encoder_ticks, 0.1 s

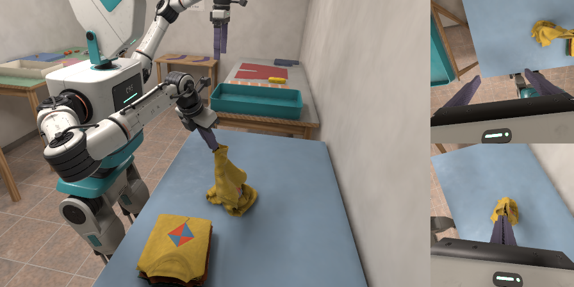R joints 96 48 -76 111 98 -77 7, 479 -102 254, 27 42 -87, 84 -54 0, 2. L joints -19 146 42 73 140 -109 23, 412 307 461, 0 0 -100, 0 -100 0, 128. Torso joints 357. Base. Camera 639 -863 691, -17 86 -49, 98 21 3
3146,2597,1187,3307,3158,1173,2125,2,1832,3710,2521,2880,3637,805,2308,128,357,0,0,2048

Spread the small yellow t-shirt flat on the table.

3181,2593,1210,3295,3194,1160,2125,2,1832,3710,2521,2882,3637,807,2308,128,357,0,0,2048
